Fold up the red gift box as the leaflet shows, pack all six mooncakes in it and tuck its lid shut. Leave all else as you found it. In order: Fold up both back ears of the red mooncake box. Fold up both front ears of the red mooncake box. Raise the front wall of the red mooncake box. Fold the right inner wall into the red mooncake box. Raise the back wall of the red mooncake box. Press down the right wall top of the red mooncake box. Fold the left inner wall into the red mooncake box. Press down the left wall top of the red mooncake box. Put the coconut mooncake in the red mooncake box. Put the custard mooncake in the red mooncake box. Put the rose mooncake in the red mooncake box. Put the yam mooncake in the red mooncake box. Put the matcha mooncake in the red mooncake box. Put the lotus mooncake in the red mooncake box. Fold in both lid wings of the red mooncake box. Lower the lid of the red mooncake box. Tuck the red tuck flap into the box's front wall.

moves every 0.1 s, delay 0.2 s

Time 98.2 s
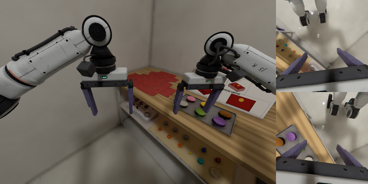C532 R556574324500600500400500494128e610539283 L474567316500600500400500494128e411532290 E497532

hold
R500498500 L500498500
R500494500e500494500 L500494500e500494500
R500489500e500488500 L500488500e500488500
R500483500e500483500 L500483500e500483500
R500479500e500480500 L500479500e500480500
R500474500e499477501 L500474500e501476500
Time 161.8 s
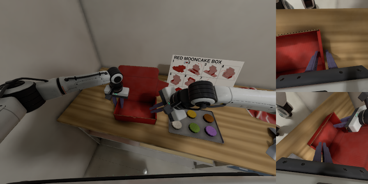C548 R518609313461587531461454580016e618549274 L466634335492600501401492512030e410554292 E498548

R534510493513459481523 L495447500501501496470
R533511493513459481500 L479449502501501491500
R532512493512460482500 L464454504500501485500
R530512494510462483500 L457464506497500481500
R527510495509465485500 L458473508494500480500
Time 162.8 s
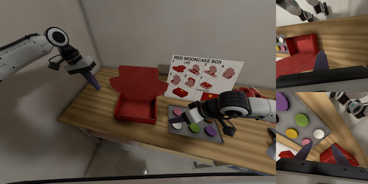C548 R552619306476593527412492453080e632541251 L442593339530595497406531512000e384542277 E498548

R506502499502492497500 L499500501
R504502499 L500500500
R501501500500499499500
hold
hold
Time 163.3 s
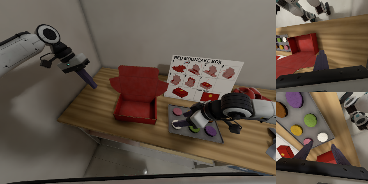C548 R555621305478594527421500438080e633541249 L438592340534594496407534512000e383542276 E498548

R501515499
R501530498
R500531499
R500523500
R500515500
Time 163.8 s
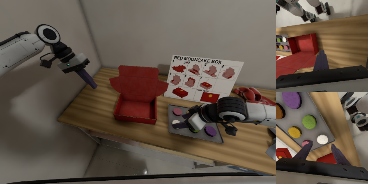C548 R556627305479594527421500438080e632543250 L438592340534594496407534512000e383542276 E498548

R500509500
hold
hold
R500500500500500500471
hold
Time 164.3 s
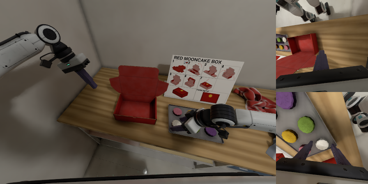C548 R556635305479594527421500438080e631545252 L438592340534594496407534512000e383542276 E498548

hold
hold
hold
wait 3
R500486500
R498471500
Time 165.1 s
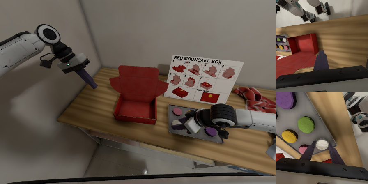C548 R556635305479594527421500438055e631545252 L438592340534594496407534512000e383542276 E498548

R490461504e500487505
R478458510
R464459517
R452464522
R445470525
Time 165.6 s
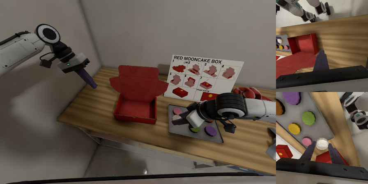C548 R551619307479594527421500438055e630540255 L438591340534594496407534512000e383542276 E498548

R442475526
R440481527e450491552
R438488527e445493546
R438497527e442498539
R439506527
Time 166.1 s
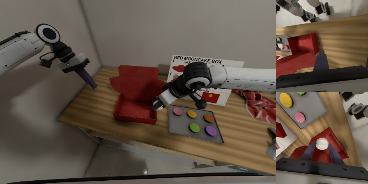C548 R522604320480594526421500439055e608536285 L438591340534594496407534512000e383542276 E498548

R443514526
R449520523
R461527518
R473532513
R485535511
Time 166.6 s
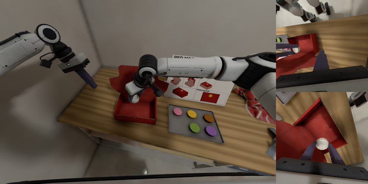C548 R490608333480594526421500439055e577539301 L438592340534594496407534512000e383542276 E498548

R492536509501500501500
R496536507
R497532505
R499525503
R500516501
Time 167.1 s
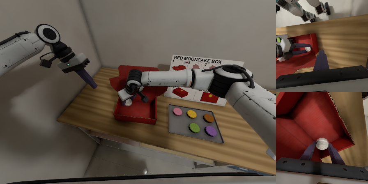C548 R481626339479594527421500439055e566549302 L438592340534594496407534512000e383542276 E498548

R501510500
R501507500500500500515
R500504500500500500509
hold
R500500500
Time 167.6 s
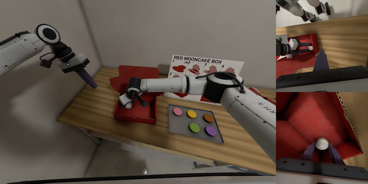C548 R480635340479594527421500439055e565553301 L438592340534594496407534512000e383542276 E498548

hold
hold
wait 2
R503484497
R506468494
R507458494500501500500
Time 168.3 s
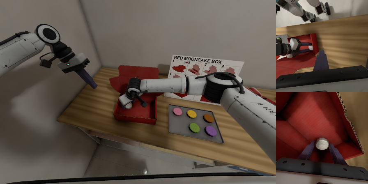C548 R480635340479594527421500439064e565553301 L438592340534594496407534512000e383542276 E498548

R510457494499503500500
R526467493497509499500
R546481491496516499500
R559489489495521499500
R565491489495523499510
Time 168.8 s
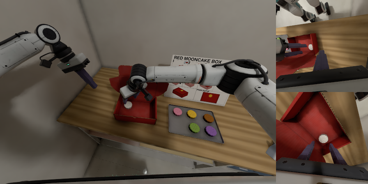C548 R487615336481594527417499444064e573543302 L438592340534594496407534512000e383542276 E498548

R568493489496524499500
R568495489496525498516
R568498489496528498500
R568502490497532498500
R568507491499536497500
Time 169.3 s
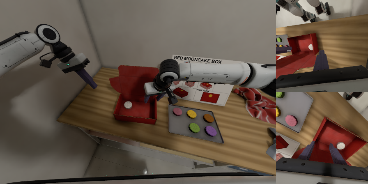C548 R522610330493596526401498483064e598539292 L438592340534594496407534512000e383542276 E498548

R568511491500538496500
R565514491501537496500
R561515491503533496500
R553513492504526497500
R544510493503520498500
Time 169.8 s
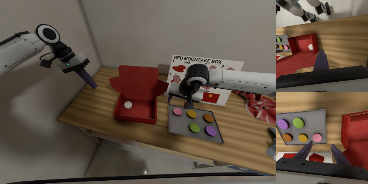C548 R558614325514596523412501547080e616540278 L438592340534594496407534512000e383542276 E498548

R534508495502515498500e513497483
R527506497502511498500
R521504498502508499500
R515504497501506499500
R508502498
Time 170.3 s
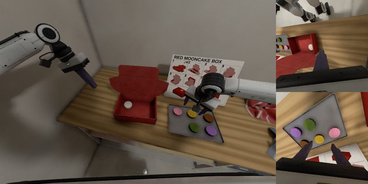C548 R581619322525594521435500576080e625540266 L438591340534594496407534512000e383541276 E498548

hold
hold
R500500501
R500503501
R502515500
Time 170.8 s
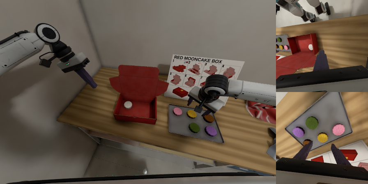C548 R585620321527594521439500579080e626541264 L438591340534594496407534512000e383541276 E498548

R503528500
R502529501
R500524500
R500515500
R500509500
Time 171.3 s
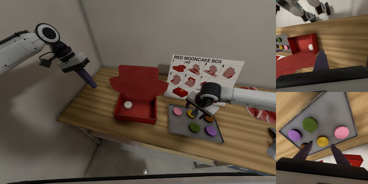C548 R585631322527594520439500579080e625544265 L438591340534594496407534512000e383541276 E498548

R500504500
hold
hold
R500500500500500500471
hold
hold
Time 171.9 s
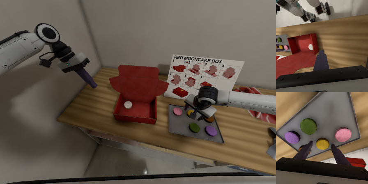C548 R586634322527594521439500579080e624545266 L438591340534594496407534512000e383541276 E498548

hold
hold
hold
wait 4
R500486500
R497472500
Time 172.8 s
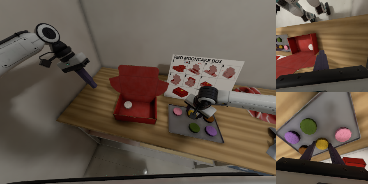C548 R586634322527594521439500579055e624546266 L438591340534594496407534512000e383541276 E498548

R487462502
R474460503
R458462504
R446467504501500499500e470491540
R438475504e459492546
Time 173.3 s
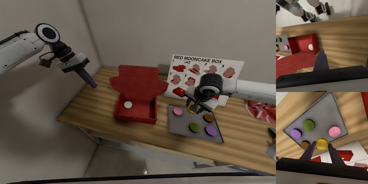C548 R577617322527594521439500579055e623542268 L438591340534594496407534512000e383541276 E498548

R434483504e453494545
R433493506
R433500508501500501500
R433506510
R433509513
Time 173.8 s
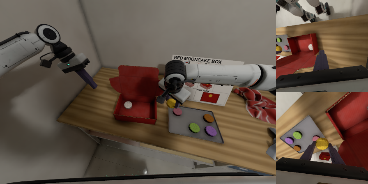C548 R543608325528594521439500579055e600539291 L438592340534594496407534512000e383542276 E498548

R436511514
R441512515500499501500
R448512514
R456513513
R471519511
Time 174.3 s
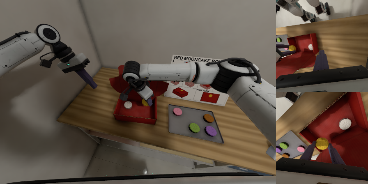C548 R509613332528594521439501579055e566543303 L438592340534594496407534512000e383542276 E498548

R485526510500500501500
R495532509
R499534507
R501528504
R501520502
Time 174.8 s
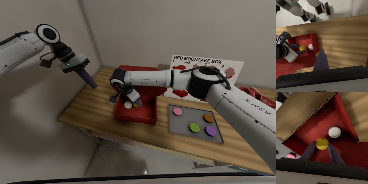C548 R497626337528594520439501579055e550549302 L438592340534594496407534512000e383542276 E498548

R500513500
R500508500500499500514
R500504500500500500509
hold
hold
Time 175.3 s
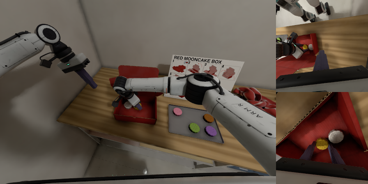C548 R498635338527594521439500579055e549554301 L438592340534594496407534512000e383542276 E498548

hold
hold
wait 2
R498484497
R496467495
R499457495
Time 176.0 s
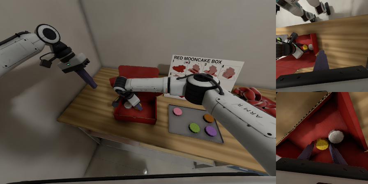C548 R497635337527594521439500579064e548554300 L438592340534594496407534512000e383542276 E498548

R505454495500500500500
R518456493501500500500
R532462490501499500503
R549473488501499500500e553481499
R561485486501500500516e562481494
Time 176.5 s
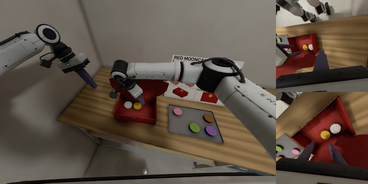C548 R502611334526594523438498579064e555543303 L438592340534594496407534512000e383542276 E498548

R566499486
R566509487
R564518490500501499500
R560523493
R553522495
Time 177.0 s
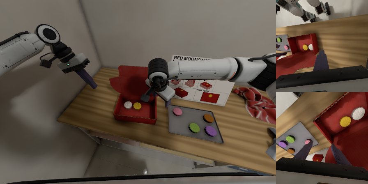C548 R535608327526593525438496578080e587536298 L438592340534594496407534512000e383542276 E498548

R545519497
R537516499
R529513501498500499500
R521509501497500499500
R513506501497501500500
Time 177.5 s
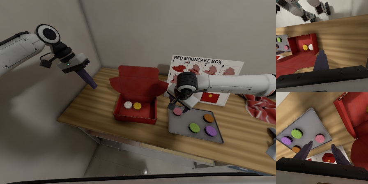C548 R560618326526593525438497579080e610540284 L438592340534594496407534512000e383542276 E498548

R506503500498501500500
hold
hold
hold
R499515501
R498530501
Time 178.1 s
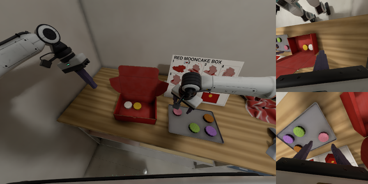C548 R565621326527594521439500579080e613541281 L438592340534594496407534512000e383542276 E498548

R499531501
R500523501
R500515500
R500509499
R500504500
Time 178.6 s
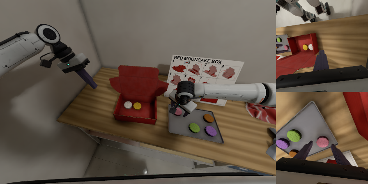C549 R564632326527594521439500579080e611546282 L438592340534594496407534512000e383542276 E498548

hold
R500500500
R500500500500500500471
hold
hold
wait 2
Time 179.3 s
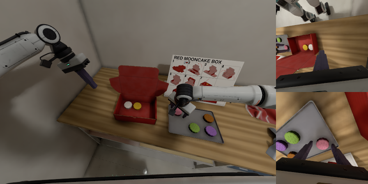C548 R564635326527594521439500579080e611547282 L438592340534594496407534512000e383542276 E498548

hold
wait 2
R500486500
R498471500
R491460500502499501500e503481500
R481455499504499501500e495481506
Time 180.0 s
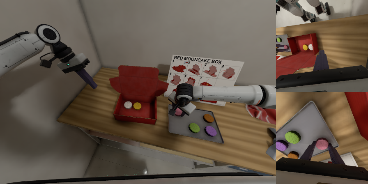C549 R564633326527594521439500579055e611546282 L438592340534594496407534512000e383542276 E498548

R466455499e483481517
R452460501502500500500
R442470506500500499500
R438481509
R437495512499500499500
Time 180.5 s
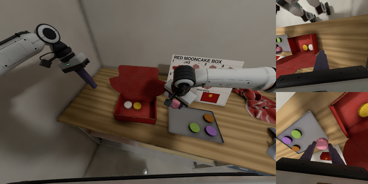C548 R550610326525593526438495578055e604536288 L438591340534594496407534512000e383542276 E498548

R439507513499500500500
R448519512498500500500
R461527510
R479533507499500501500
R494535506
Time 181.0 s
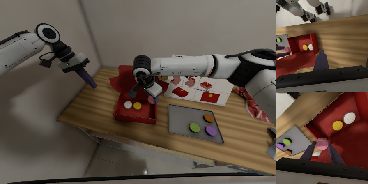C548 R518609332528593522439500579055e572537302 L438591340534594496407534512000e383541276 E498548

R504536506
R507535505
R506530503
R502523502
R500515501
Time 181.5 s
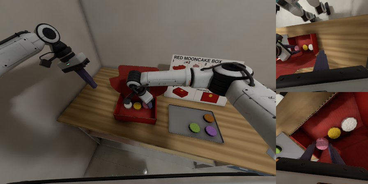C548 R513627335527594521439500579055e566547302 L438591340534594496407534512000e383542276 E498548

R500509500500500500514
R500504500500500500509
hold
hold
hold
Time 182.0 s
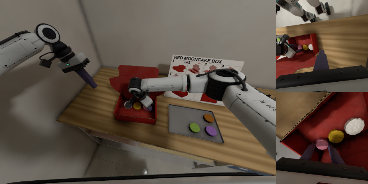C548 R514635336527594521439500579058e565551302 L438591340534594496407534512000e383542276 E498548

hold
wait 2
R497484497
R494468495
R494457495
R500456494499500501500
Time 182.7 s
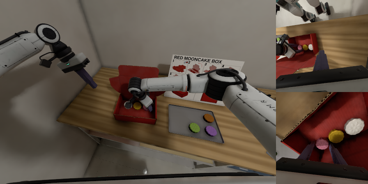C549 R513632335527594521439500579064e565549302 L438591340534594496407534512000e383542276 E498548

R519464489498500502500
R540475482497500503500
R554482476497500504500
R559485474497501504516
R562490473496501504500
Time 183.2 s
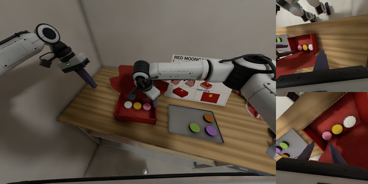C548 R521612329524595519438500579064e577539301 L438591340534594496407534512000e383542276 E498548

R563496473495500504500
R564503473495500505500
R563509473495501505500
R562516474494501505500
R560520475494500505500
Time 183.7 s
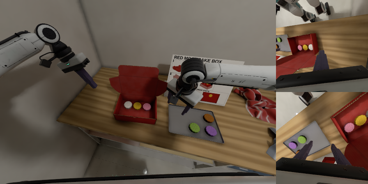C548 R554608315515598514439498579080e614537280 L438591340534594496407534512000e383542276 E498548

R557520477495500505500
R552517478496500504500
R545513481496500503500
R538510484497500503500
R529507488497500502500
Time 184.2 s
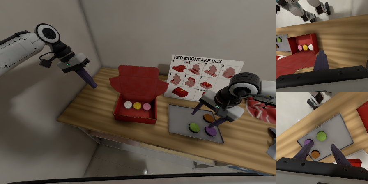C548 R585617302505600505439499579080e633538246 L438591340534594496407534512000e383542276 E498548

R521505491498500501500
R515503494499500501500
R511502496499500501500
R506501498
hold
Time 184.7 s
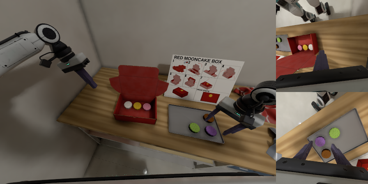C548 R600621296500600501439500579080e636537232 L438591340534594496407534512000e383542276 E498548

hold
R501515499
R502530498
R502531498
R501523499
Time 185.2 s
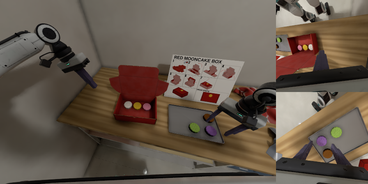C548 R602624295500600500439500579080e636537231 L438591340534594496407534512000e383542276 E498548

R500515499
R500509500
hold
R500501500
R500500500500500500471
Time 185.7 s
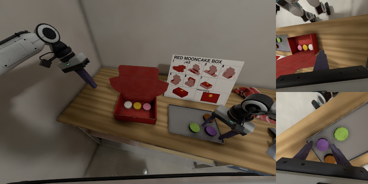C548 R602635295500600500439500579080e636539234 L438591340534594496407534512000e383542276 E498548

hold
hold
hold
hold
hold
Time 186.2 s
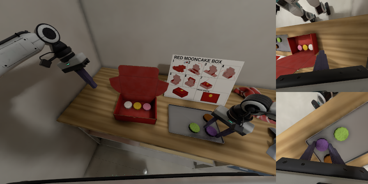C548 R602635295500600500439500579055e636539234 L438591340534594496407534512000e383542276 E498548

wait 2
R500487500
R496474501
R479472506
R459477511
R445481514e493502542
R439481516e488501551
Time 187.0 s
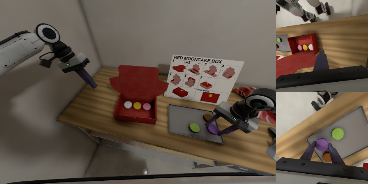C548 R598627296500600500439500579055e636538234 L438591340534594496407534512000e383542276 E498548

R437481516e481500557
R436482516e475501558
R435483517e469498558
R435485517
R435488516
